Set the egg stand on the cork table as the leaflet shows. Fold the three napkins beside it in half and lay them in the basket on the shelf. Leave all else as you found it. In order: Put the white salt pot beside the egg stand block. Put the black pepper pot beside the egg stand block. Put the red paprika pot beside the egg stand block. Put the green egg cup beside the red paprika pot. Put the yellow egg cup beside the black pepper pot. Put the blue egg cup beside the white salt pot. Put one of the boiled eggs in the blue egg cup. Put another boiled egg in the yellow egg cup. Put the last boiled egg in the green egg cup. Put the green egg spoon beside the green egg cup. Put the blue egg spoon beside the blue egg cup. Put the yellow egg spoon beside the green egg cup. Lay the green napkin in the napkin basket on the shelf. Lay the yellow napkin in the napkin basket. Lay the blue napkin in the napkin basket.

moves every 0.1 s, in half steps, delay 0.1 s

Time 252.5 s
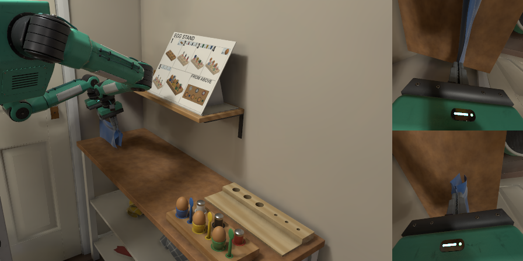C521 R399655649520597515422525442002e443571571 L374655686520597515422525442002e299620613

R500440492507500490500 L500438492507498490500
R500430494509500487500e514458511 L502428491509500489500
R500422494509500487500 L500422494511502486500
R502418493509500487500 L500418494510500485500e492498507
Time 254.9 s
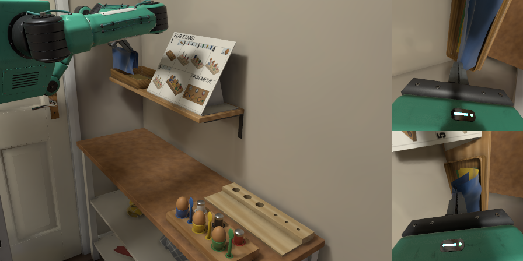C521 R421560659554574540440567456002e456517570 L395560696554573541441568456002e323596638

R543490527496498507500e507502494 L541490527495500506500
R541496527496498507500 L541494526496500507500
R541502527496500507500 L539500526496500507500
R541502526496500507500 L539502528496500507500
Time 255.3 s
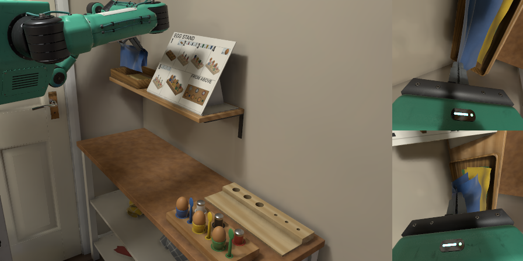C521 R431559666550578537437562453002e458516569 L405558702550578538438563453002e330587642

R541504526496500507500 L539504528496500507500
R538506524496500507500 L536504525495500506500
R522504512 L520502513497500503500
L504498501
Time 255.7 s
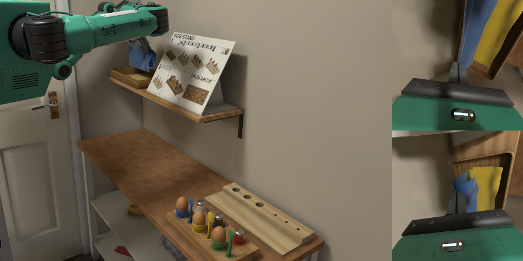C521 R440560673545583534434556451002e457519570 L413560709546582534434557451002e336579645

hold
R497494497
hold
hold
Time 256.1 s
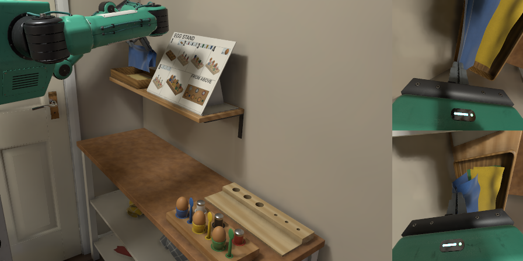C521 R440560673545582535434557451002e457519570 L413560709546582534434557451002e337578645

hold
R499500496 L502498499
hold
R499498496
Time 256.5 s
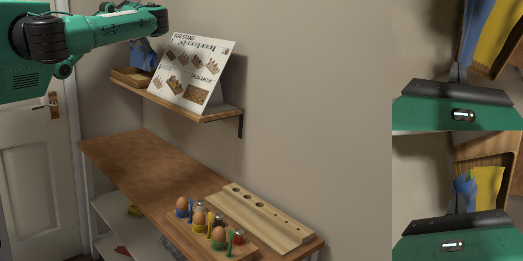C521 R440560673545582534434557451002e457519570 L414560709546582534434557451002e337578645

hold
R499498498498500501500
hold
R509500504 L507500504499500502500
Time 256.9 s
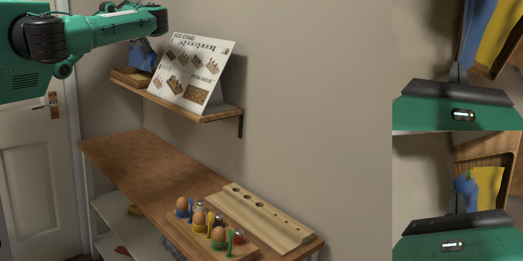C521 R440560673545583534434556451002e457519570 L414560709546582534434557451002e337578645

R525502515497500505500 L525504515497500505500
R538506522496500507500 L536504523496500507500
R538506524496500507500 L538504524496500507500
R531506520495500506500 L531504520495500506500
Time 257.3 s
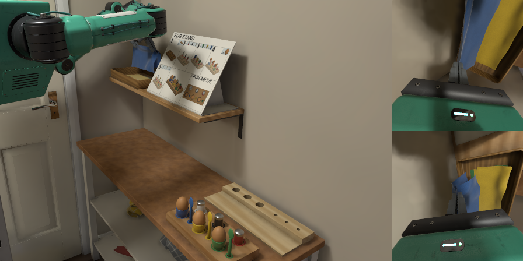C521 R446561677542585532432552449002e456520571 L420561713542585532432553449002e340572646

R522502512497500503500e484500511 L521500515497500503500
R512498505 L510498505
R502496499500500500500 L502496499
R499498496
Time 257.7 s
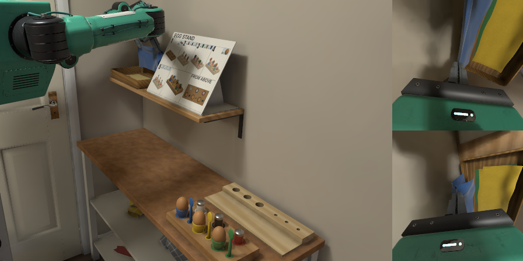C521 R450562680540587530430550448002e453520573 L424562717540586530431550448002e344565647

hold
L499498498501500502500
hold
L499498496
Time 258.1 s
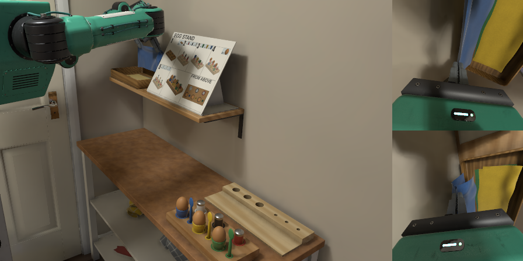C521 R450562680540587530430549448002e453520573 L424562717540587530430550449002e344565647

hold
hold
hold
hold
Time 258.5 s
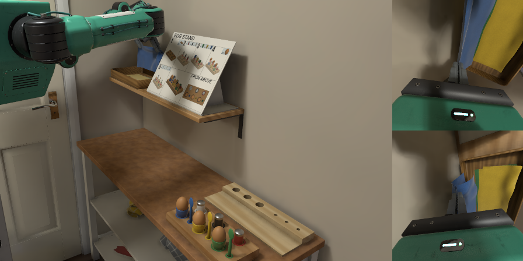C521 R450562680540587530430549448002e453520573 L424562717540587530430550449002e344565647

hold
hold
hold
hold
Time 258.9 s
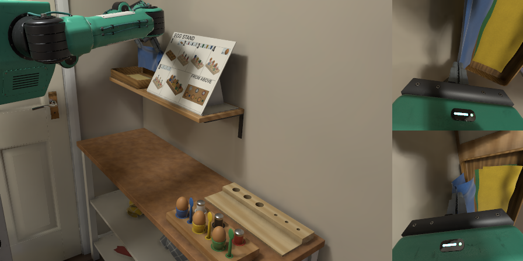C521 R450562680540587530430549448002e453520573 L424562717540587530430550448002e344565647

R499496496
hold
hold
hold
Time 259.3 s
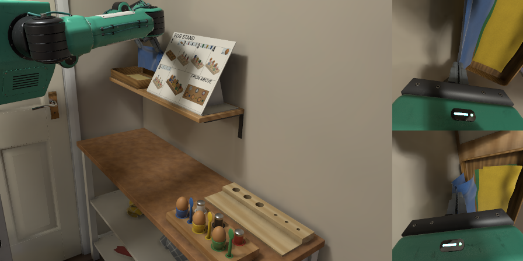C521 R450562680540587530430549448002e453520573 L424562717540587530430550449002e344565647

hold
hold
hold
hold
R499508496 L499506498498500501500
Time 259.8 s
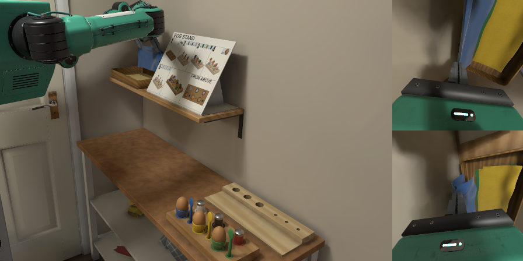C521 R450562680540587530430549448002e453520573 L424562717540587530430550449002e344565647

R499520498499500502500 L502516501
R500526500 L505522503499500502500
R500526500499500502500 L505524503499498502500
R497526497499500502500 L502522499499498502500
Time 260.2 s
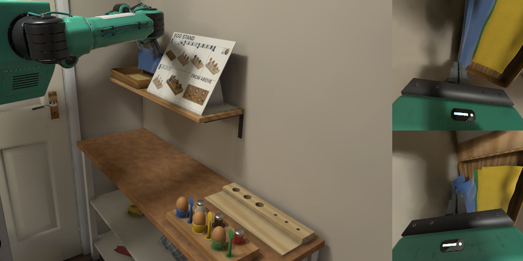C521 R450566681539588529430548448002e453522574 L425565717539587529430549448002e345565647

R494524493499500502500 L496520495499500502500
R491522490499500502500 L491520490499500502500
R488518487 L486518487499500502500
R486514487499500502500 L484516488
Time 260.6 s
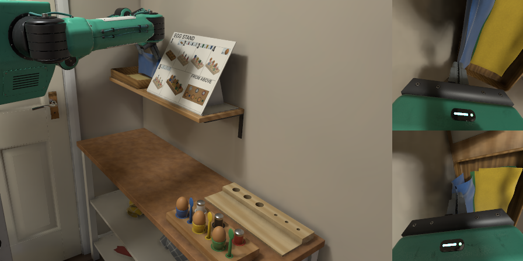C521 R449572680537589528429546447002e453526574 L425571717537589528429547447002e344567646

R486514487 L483516486498500501500
R483516486 L483516486497500503500e488510501
R485516486498500501500 L483516486
R486516487499500502500 L483514486
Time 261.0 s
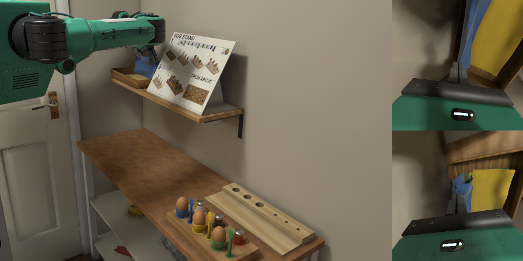C521 R446576678536589527428545447002e455528573 L421575715536589527429545446002e341572645

R485514486499500502500 L483514486498500501500
R485514486499500502500 L483516486499500502500
R483514486 L485514484499500502500
R483516486499500502500 L483514484499500502500
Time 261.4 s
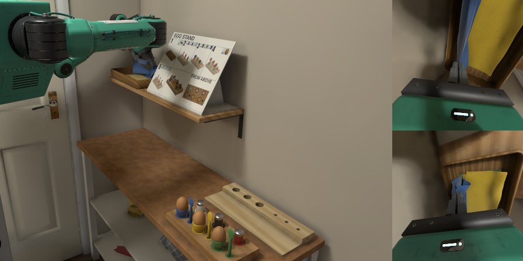C521 R443579676535590526428543446002e455530572 L418578712535590526428544446002e339576644

R483516486 L483514486
R483514486498500501500e497502503 L483516486499500502500
R483512486498500501500 L483516484
R483512486499500502500 L483512484499500502500
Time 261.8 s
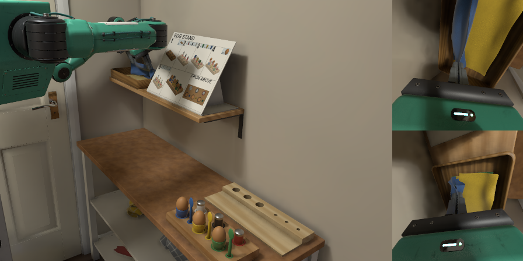C521 R440583673534591525427542446002e456531572 L414582710534591525428542445002e336581643

R483514484 L483512484
R485512486499500502500 L483512486
R485512486 L483512486499500502500
R486510487499500502500 L485512486
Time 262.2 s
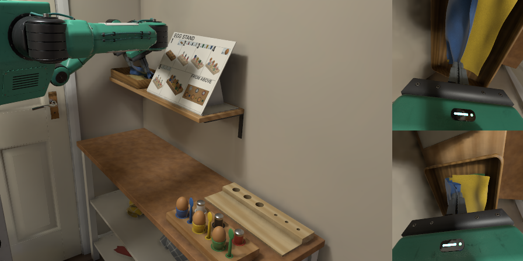C521 R436587671532591525427541445002e457533571 L411586707533591525427541445002e334585642

R486510487 L486510487498500501500
R485510486499500502500 L484510488498500501500
R485510486 L483508486499500502500
R484510488498500501500 L485508486499500502500
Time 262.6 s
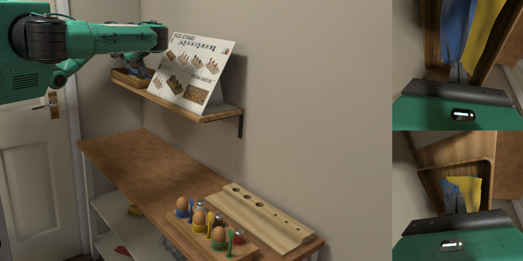C521 R433589668531592524426539445002e457534571 L408588705532592523427539445002e331589640

R484510488498500501500 L485508486499500502500
R486508487499500502500 L485510486
R488506487 L488508489
L493504492
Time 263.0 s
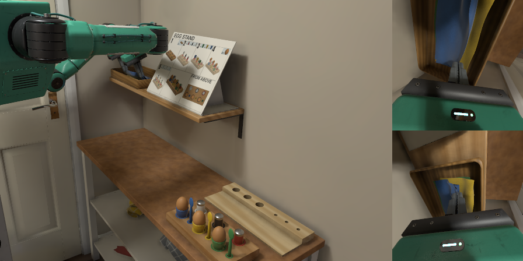C521 R430592666530593523426538445002e457536571 L404591702530593523426538444002e329592639

hold
hold
hold
hold
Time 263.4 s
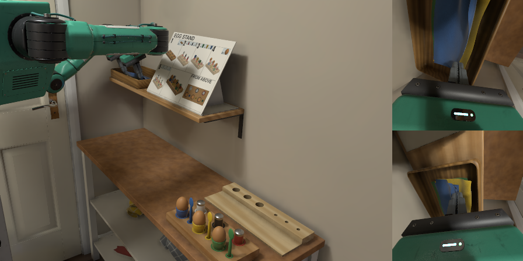C521 R429592665530593522426537445002e457536570 L404592701530593522426538444002e328593639

hold
hold
R499498496500500500510 L499496498500500500510
R499498496500500500509 L499496498500500500509
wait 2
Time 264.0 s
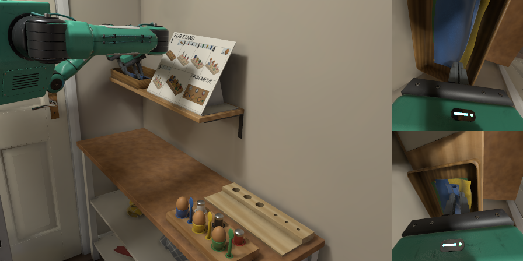C521 R429592665530593522426537444011e457536570 L404591702530593522426538444002e329593639

hold
hold
hold
hold
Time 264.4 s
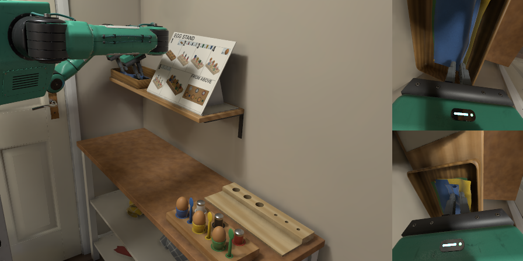C521 R429592665530593522426537444011e457536570 L404591702530593522426538444011e329593639

R499498498500500500511 L499498496500500500511
hold
hold
hold
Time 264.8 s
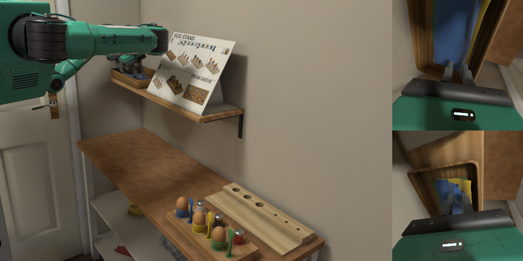C521 R429592665530593522426537444022e457536570 L404591701530593522426537444022e329593639

hold
hold
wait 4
R498492494502500499500 L497492497
R496484493501500498500 L494484495501500498500
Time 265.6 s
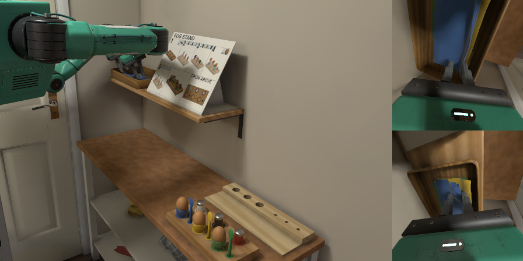C521 R429592665530593522426537444022e457536570 L404591701530593522426537444022e329593639

R496478493503500497500 L494478493503500497500
R494478493503500497500 L492480494503500497500
R494478493501502498500 L493480496
R494478493501500498500 L494480495501502498500
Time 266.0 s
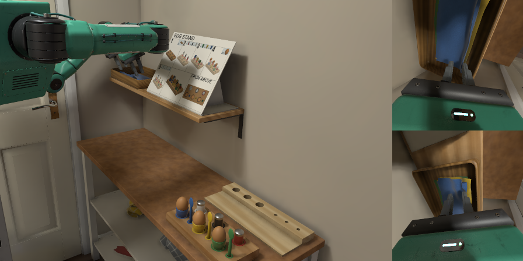C521 R428588664532592524426540445022e458534570 L402588701532592524427540445022e328593639

R494480493503500497500 L494480495503502497500
R496484495 L496484495
R496490495499500498500 L498490494
R499496496499500498500
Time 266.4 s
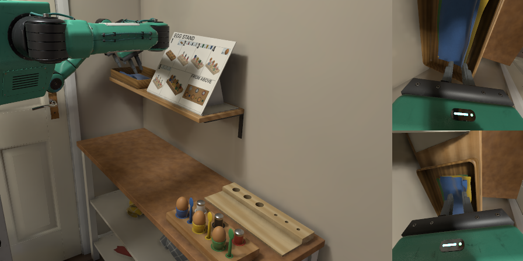C521 R427585664533591525427542446022e458532570 L401584700534591525427542446022e328592639

hold
hold
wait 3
R508500500500500500495 L509500502500500500495
R520502505501500502488 L518502505500500500488
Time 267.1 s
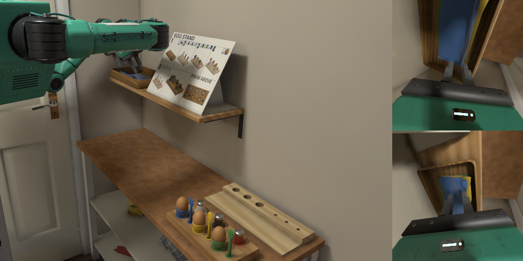C521 R427585664534591525427542446022e458532570 L401584700534591525427542446022e328592639

R528506509499500502500 L527506507
R532508509499500502490e500500500 L532508509499498502490
R532508509499500502500 L532508511e519474509
R530508510499498502500 L530510510499500502500
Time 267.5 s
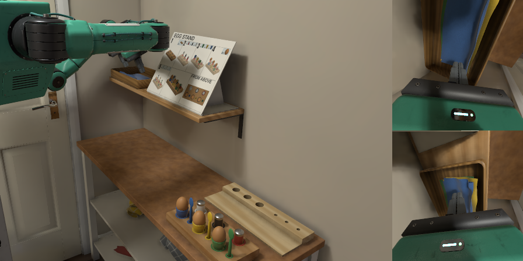C521 R433586666533591524426541446000e459532569 L407586703533591524427541445000e331590640

R521512508 L523512508
R516516506501500502500 L516516504
R511518503 L509516504500500500500
R507520502498500501500 L507520502499500502500
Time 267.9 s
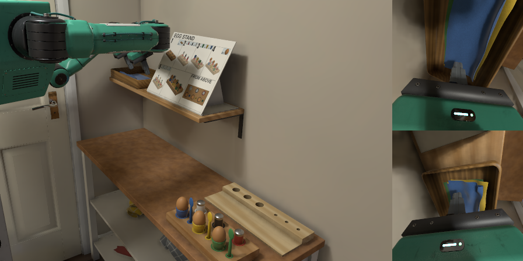C521 R438589668531592524426539445000e459534569 L413589705531592523426539445000e334587640

R504522499498500501500 L504522499
R499520498 L499518498
R494512493 L494512493
R488504489 L488504489
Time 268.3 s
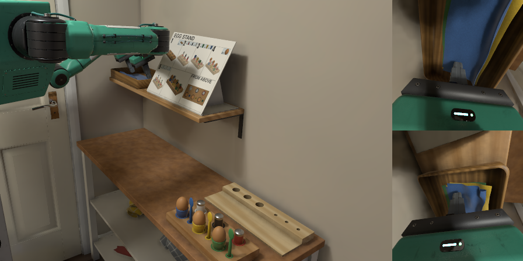C521 R439594669530593523426538445000e458536570 L414594706530593523426538445000e334587640

R485500486 L485500486
R485498486 L483496486
R486498487 L484496488
R486498487 L486498489
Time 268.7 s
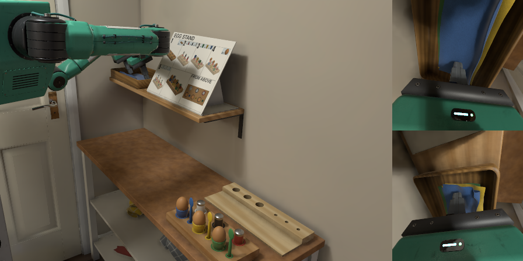C521 R437595667530592523426538444000e459537569 L411595703530592523426538445000e332590639

R486498487 L486498489
R486498487 L486496487
R486498489 L486496487
R488496489 L488498489
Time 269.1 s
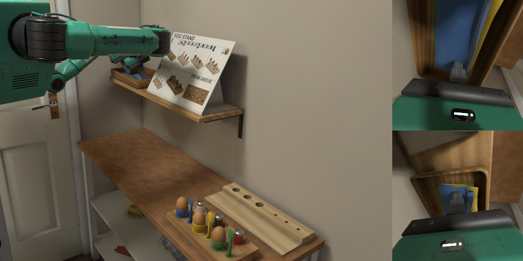C521 R434595665530592523426538445000e459537568 L408595701530592523426538445000e330592638

R488496489 L489496491
R489498491 L491494490
R489498491 L490496488
R489496491 L488496489
